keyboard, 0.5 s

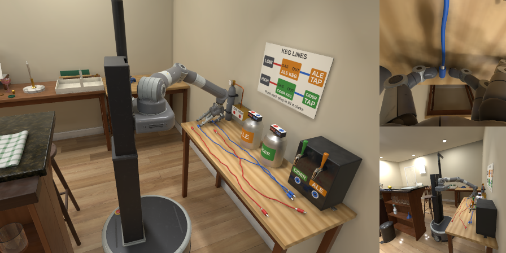R 223 846 1692, -14 96 26, -92 -4 -38, 24, tips 0 -24 156, 30 125 157, 0 23 160, -30 125 157. Base. Camera 1610, 2 47 88, 100 -4 0

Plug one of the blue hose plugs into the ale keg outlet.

> x9 thumb 0 6 -1 index 0 1 -1 middle 0 -6 0
